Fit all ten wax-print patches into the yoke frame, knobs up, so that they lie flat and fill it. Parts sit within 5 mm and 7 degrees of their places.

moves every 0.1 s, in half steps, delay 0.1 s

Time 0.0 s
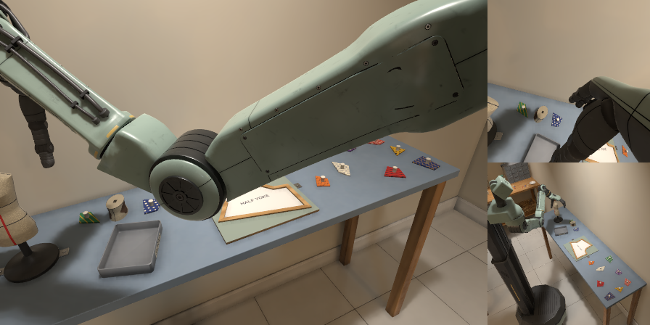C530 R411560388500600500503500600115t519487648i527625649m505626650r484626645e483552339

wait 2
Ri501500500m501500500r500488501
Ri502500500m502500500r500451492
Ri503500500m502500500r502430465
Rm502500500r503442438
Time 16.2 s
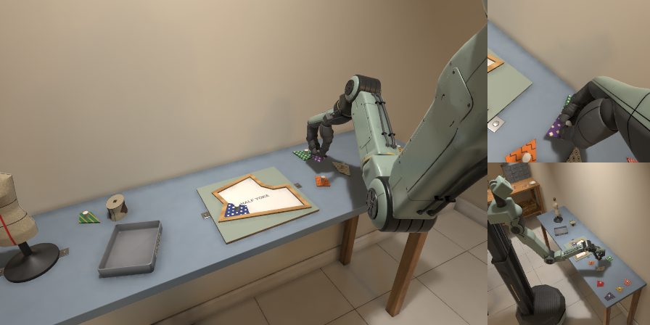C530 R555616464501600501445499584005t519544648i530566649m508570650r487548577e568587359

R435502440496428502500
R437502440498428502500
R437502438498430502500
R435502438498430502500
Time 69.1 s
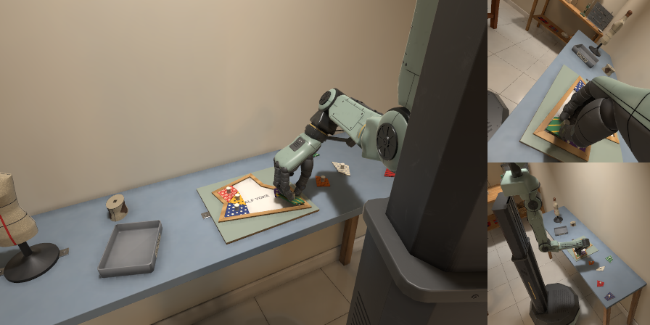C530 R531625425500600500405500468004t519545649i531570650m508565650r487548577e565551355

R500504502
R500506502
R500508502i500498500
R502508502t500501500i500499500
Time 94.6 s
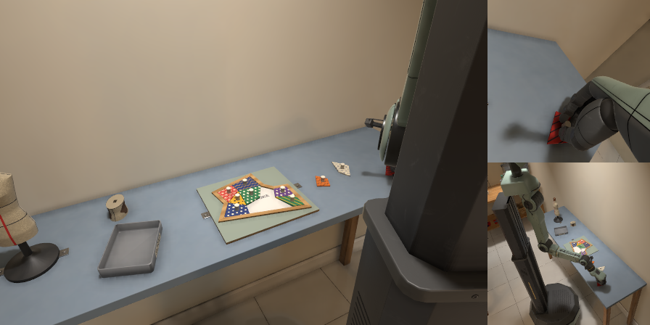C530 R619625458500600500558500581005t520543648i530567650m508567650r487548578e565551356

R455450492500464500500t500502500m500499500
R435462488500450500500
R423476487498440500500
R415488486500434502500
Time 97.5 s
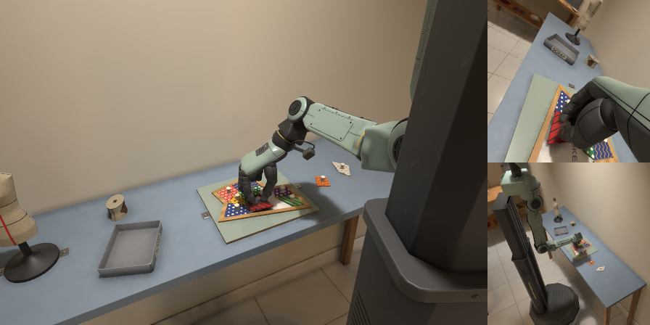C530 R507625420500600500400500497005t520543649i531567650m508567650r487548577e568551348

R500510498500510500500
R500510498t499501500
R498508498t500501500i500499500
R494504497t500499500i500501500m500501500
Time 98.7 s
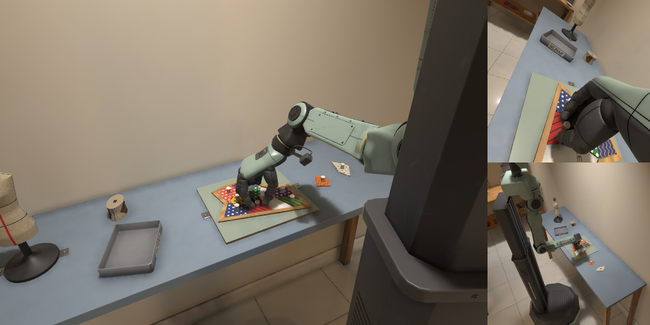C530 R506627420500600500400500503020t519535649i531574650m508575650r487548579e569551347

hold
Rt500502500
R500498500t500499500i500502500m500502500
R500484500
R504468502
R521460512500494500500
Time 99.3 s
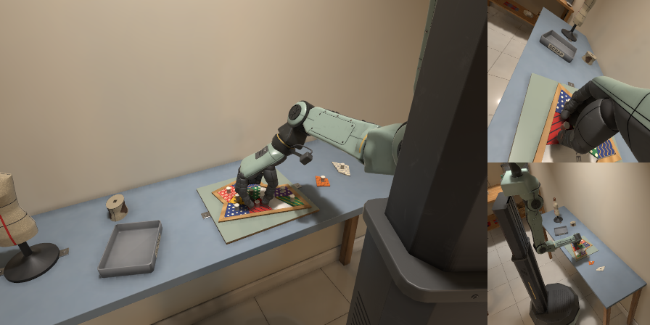C530 R506625420500600500400500503022t519536649i531576650m508576650r487548580e569551346

R540460524500490500500
R563470538500486500500
R584482550500480498500
R595492557498476498500
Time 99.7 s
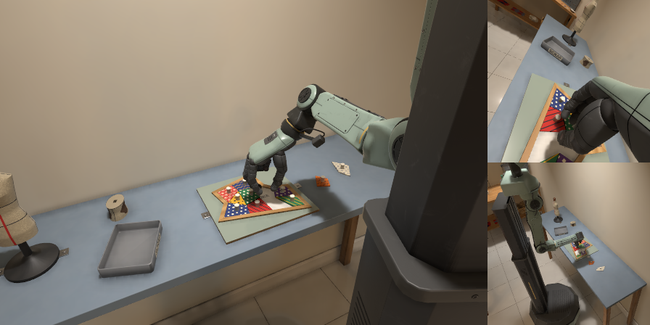C530 R517617426499600500400499494022t519535649i531576650m508577650r487548580e566551351

R601498559498476498500
R601500559500476498500
R601502559500476498500
R594510554498478496500
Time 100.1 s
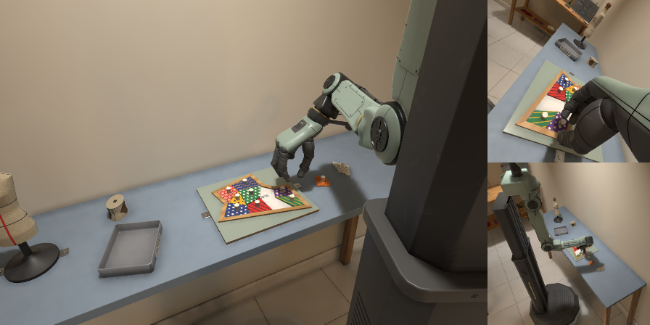C530 R538617439499600501403499476022t519535649i531576650m508577650r487548580e566550368

R582516547498482496500
R567520540500484498500
R551520531500486498500
R536516521500492498500
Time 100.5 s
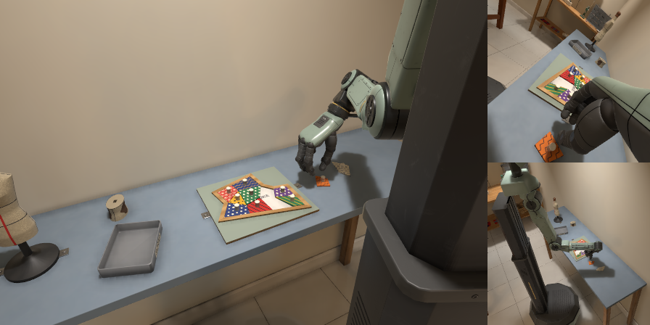C530 R555620448499600500407499463022t519535649i531576650m508577650r487548580e570548382

R523510514500494498500
R511506507
hold
R500500500
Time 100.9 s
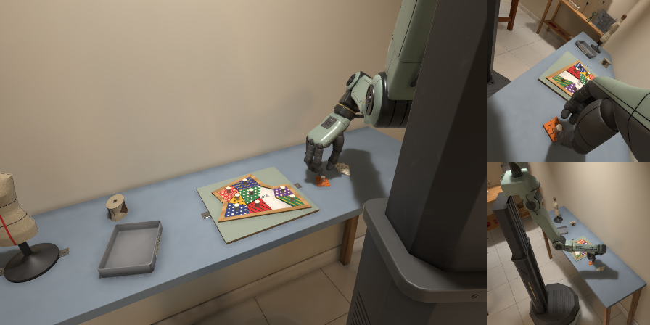C530 R559622451500600500408499460022t519535649i531576650m508577650r487548580e571546386

hold
R500502500
R500512500
R502522500t500502500i500498500m500498500
R500526500m500498499r500500499
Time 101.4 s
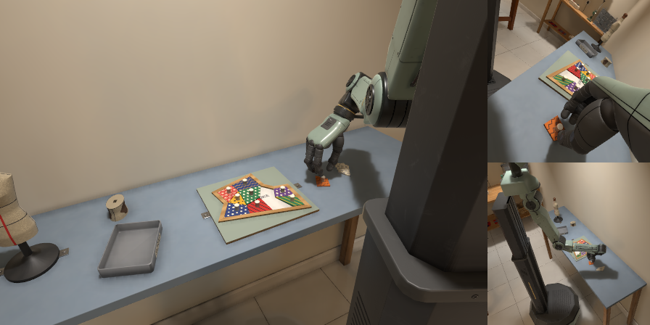C530 R559624451500600500408500460022t519535649i531576650m508577650r487548580e571546386

R500526500r500500498
R500518500t500503500i500497500m500497500r500500501
R500510500t500505500i500494500m500496500r500500501
R500504500m500496500
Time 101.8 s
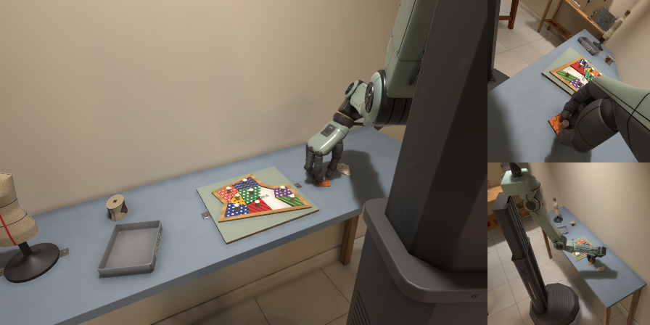C530 R560629451500600500408500460016t519538649i531573650m508573650r487548579e571546388

Rt500505500i500494500m500495500
R500500500t500504500i500494500m500496500
Rt500505500i500494500m500495500
Rt500501499i500498499m500500499
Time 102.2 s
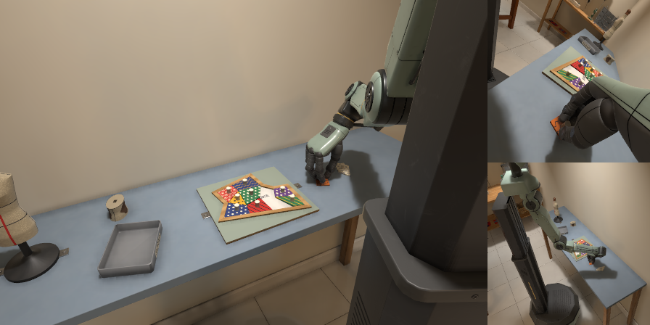C530 R560629451500600500408500460005t520543649i531566651m508568650r487548580e571546388

Rt500502499m500500499r500500499
R500498500r500500498
R498482500500504500500
R494466501500510500500r500501498
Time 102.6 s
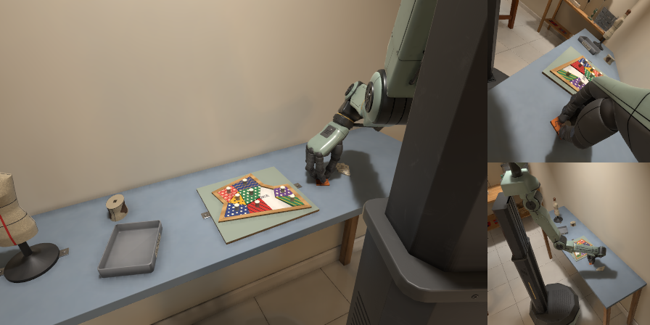C530 R560629451500600500408500460005t519544649i531566650m508569649r487548578e571546387

R484456505500528500500
R473454510500550500500
R465462511500564500500
R461474513500568500500
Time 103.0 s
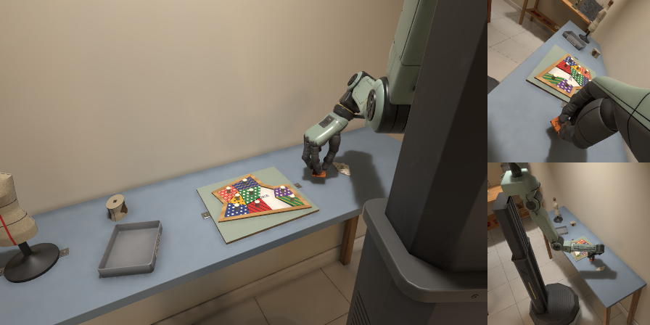C530 R555619453500600500401500487004t519544649i531565650m508569649r487549577e569549377

R457486512502570500500
R457492512502572502500
R457498510502568502500
R459500508502566500500
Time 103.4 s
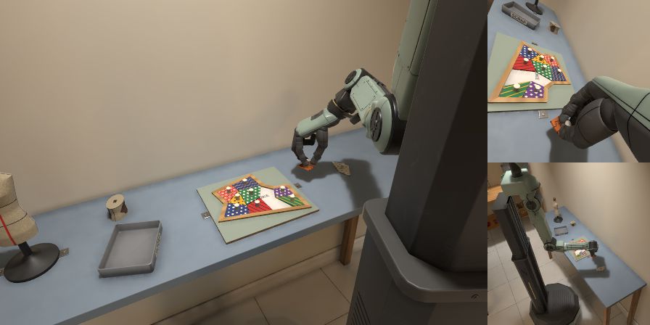C530 R547616455500600499406501533004t519544649i531565650m508569649r487549577e566551365

R461500507502560500500
R465500505502554500500
R467502505502550500500
R472502503502546500500
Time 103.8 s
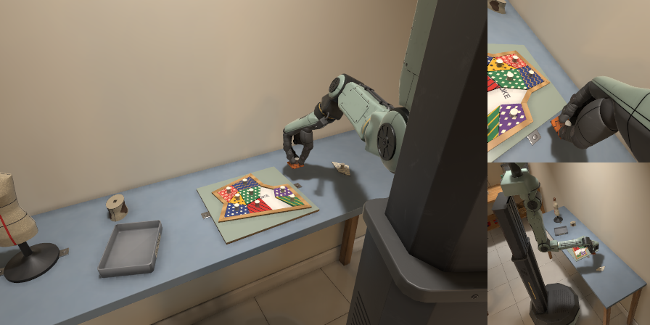C530 R538616457500600499433501575004t519544649i531565650m508569649r487549577e565551351

R474502502502542500500
R476500500502542500500
R476500498502540500500
R476500496502540500500
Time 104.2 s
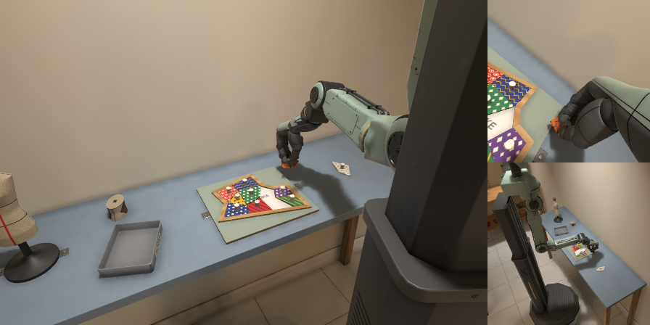C530 R532616457500600500461501592004t519544649i531565650m508569649r487549577e567551347

R478500494500538500500
R481500492500538500500
R481500488500540500500
R481502484500542502500
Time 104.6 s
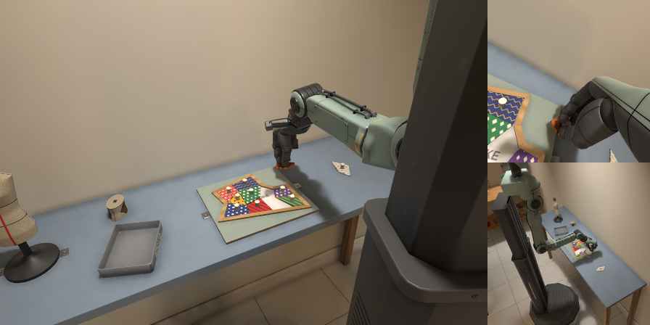C530 R527616455501600500490500599004t519544649i531565650m508569649r487549577e569551347

R481500484500542502500
R480500482500544500500
R480500478500548500500
R478500476500552500500
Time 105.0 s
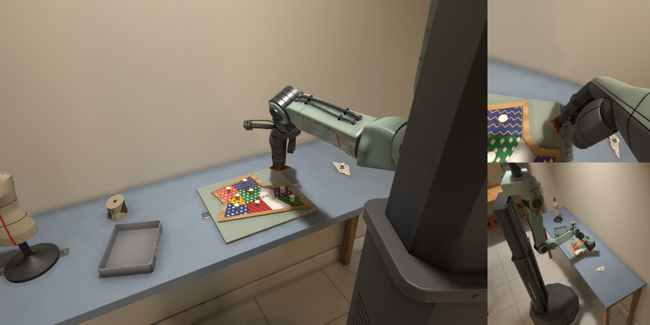C530 R523616451500600500523500597004t519544649i531565650m508569649r487549577e569551351

R477502470498558500500
R475502466498564500500
R475508464498566500500
R475514464498568500500
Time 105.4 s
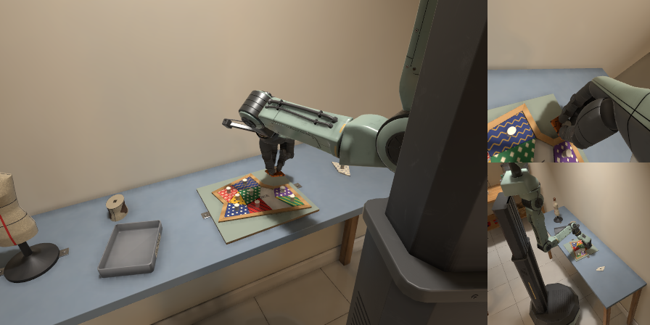C530 R518617444500600501564499577004t519544649i531565650m508569649r487549577e562551359

R477520466498564500500
R482526472496554500500
R490528481496538502500
R495528490496518502500
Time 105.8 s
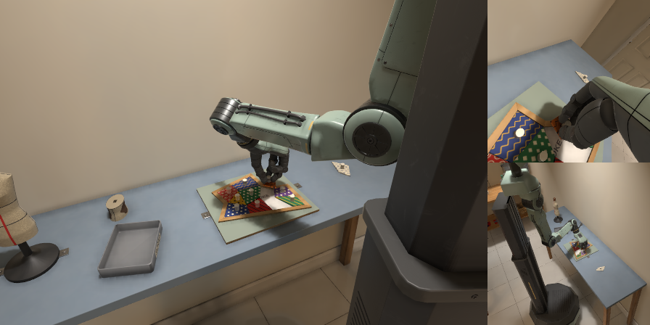C530 R514622438500600501591499542004t519544649i531565650m508569649r487549577e552550366

R498520496
hold
R500500500500500500500
hold
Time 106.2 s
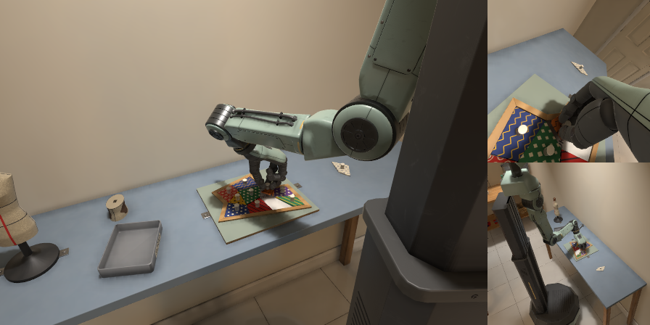C530 R514625437500600500592500538004t519544649i531565650m508569649r487549577e551550367

hold
R498500500500494500500
R496498502500484500500
R496500502500484500500
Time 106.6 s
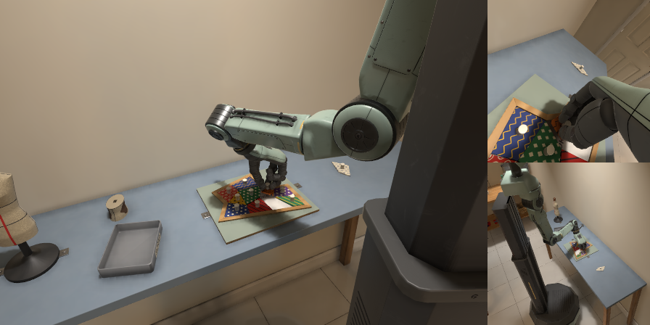C530 R513625437500600500591500541004t519544649i531565650m508569649r487549577e552550366

R498506500
R500510500
R500510500
R500508500t500501500
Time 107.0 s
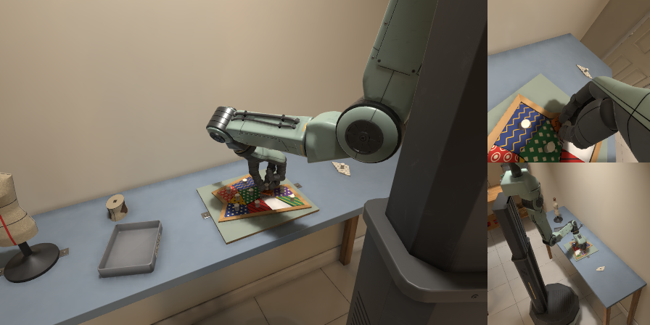C530 R513626437500600500589500546004t519544649i531565650m508569649r487549577e552550366

R498506500t500499500i500501500m500501500
hold
R500508500t500499500i500502500m500501500
Rt500498500i500502500m500501500
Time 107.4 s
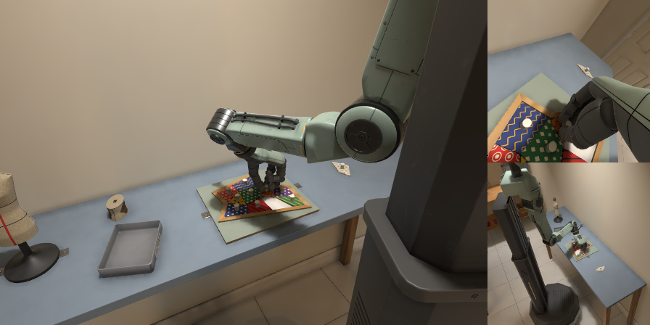C530 R513627437500600501589499546006t519543649i531565649m508570650r487549577e552550366

R500506500t500497500i500504501m500502500
R500504500t501493500i501509501m500506500
R500502498t501493500i501512501m500505500r500500502
Rt500496500i500513501r500499502
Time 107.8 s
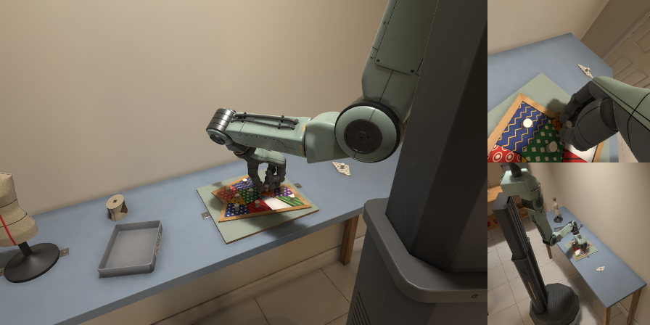C530 R512627437500600501589500546011t519540648i531567649m508572649r487549577e552550366

Rt499500500i500509501m500502500r500499502
R502502500t500502500i500506501
Ri500503501r500500501
Ri500502501m500499500
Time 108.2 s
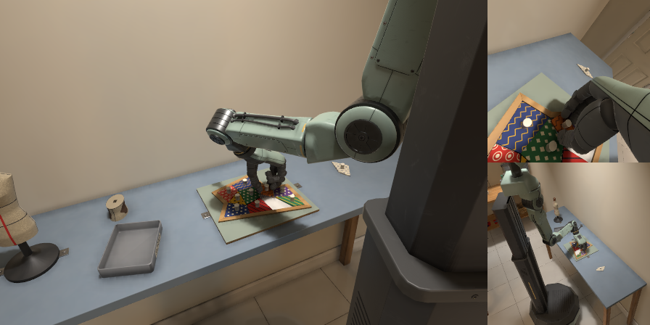C530 R512626437500600501589499546021t520538648i531578650m508576649r487548580e552550366

Ri500501501m500498500
Ri500500501
hold
Ri500499500
hold
R502504498t500498500i500501500m500502500
R506508497
R508510497t500502500i500496500m500498500
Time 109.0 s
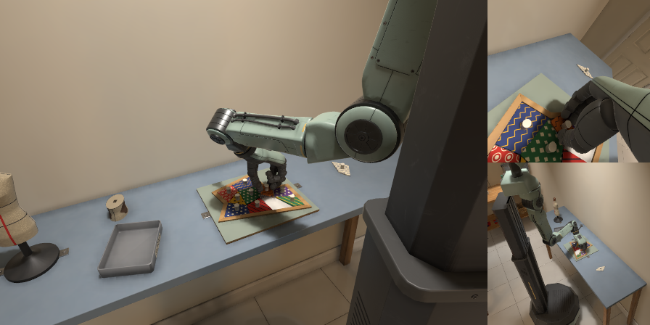C530 R513626437500600501589499546021t519536648i530577650m508576649r487548580e552550366

R508508497t500504500i500495500m500496500
Rt500504500i500495500m500496500
Rt500504500i500495500m500496500
Rt500504500i500496500m500496500
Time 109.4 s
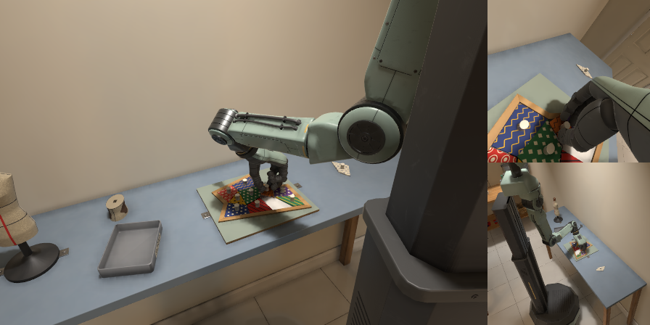C530 R514627437500600501589499546012t520540649i530570650m508572650r487548580e553550366

Rt500505500i500496500m500496500
Rt500500499i500496500m500496500
R502508498i500501500m500496500
Rt500499500m500495500
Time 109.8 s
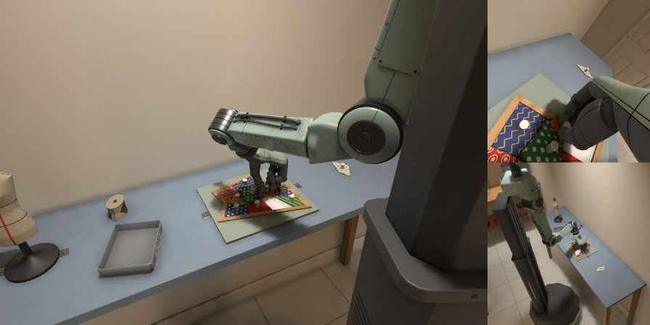C530 R514627437500600501589499546007t519540648i530566650m508566650r487548580e553550366

Rm500495500
Rt500501500i500500501m500501500r500500499
Rr500500498
hold
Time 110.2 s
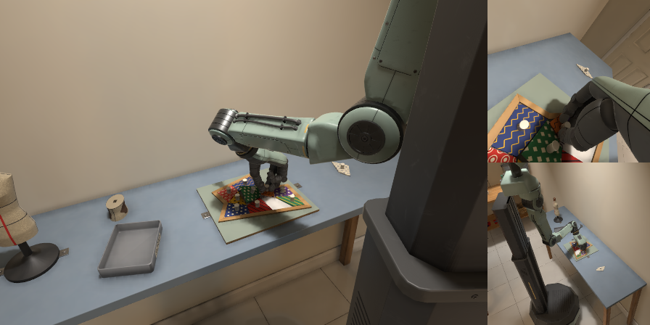C530 R514627437500600501589499546006t519540649i530566650m508565650r487548579e553550366

Rr500500498
Rt500501500
hold
hold
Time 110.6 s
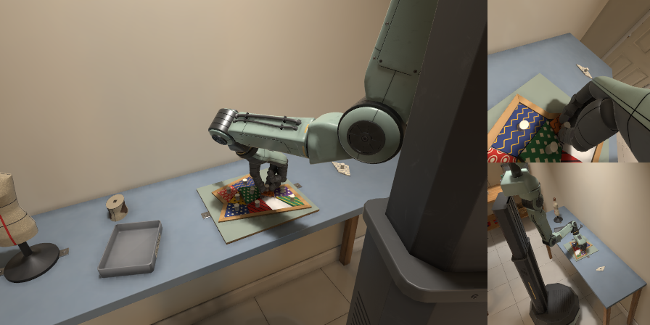C530 R514627437500600501589499546007t519540649i530565650m508566650r487548577e553550366

Rt500502500i501500500m500499500
hold
R500498498
R500488498498502500500t500503499m500499499
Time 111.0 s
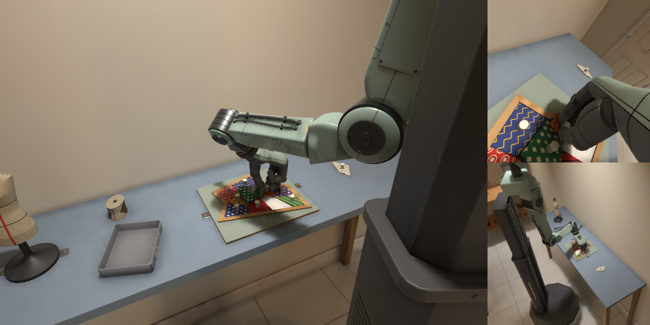C530 R514626437500600501589499546006t519541649i531565650m508566650r487548577e553550365

R498484502498512500500i499499500
R496486504500520500500i499498500
R498496502500518500500m500499500
R498506502500510500500
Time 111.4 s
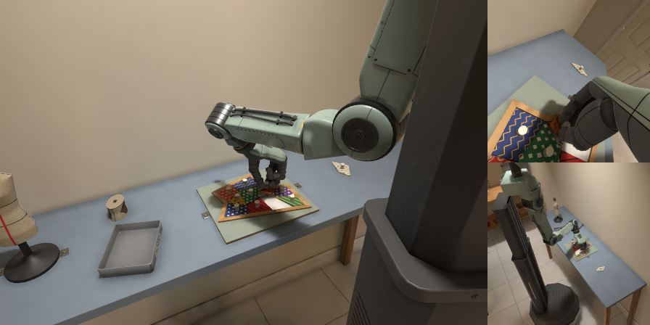C530 R513624437500600500593500536005t519541648i531565650m508565649r487548577e551549368

R500506500t501502500
hold
hold
hold
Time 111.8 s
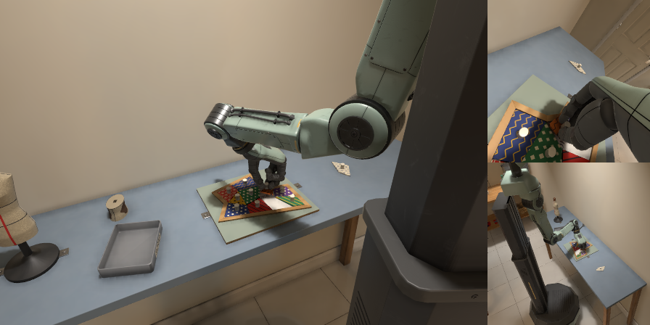C530 R513625437500600500594500534005t519541649i531565650m508565650r487548577e550549368

R500504502500506500500
R500508502500512500500
R500510502
R500508502
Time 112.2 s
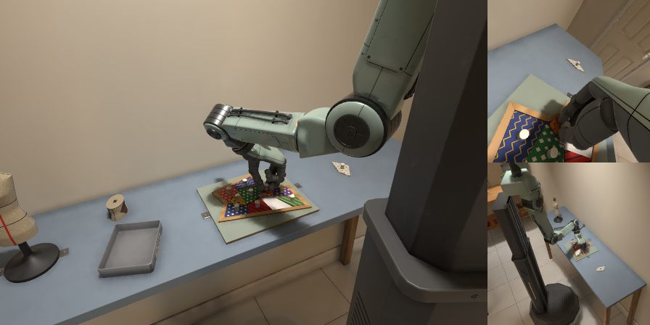C530 R513626437500600500596500529005t519541649i531565650m508565650r487548577e549549369

R500506500t500501500i500499500
R500506498t500499500i500501500m500501500
R500508498
R500508500t500499500i500502500m500501500
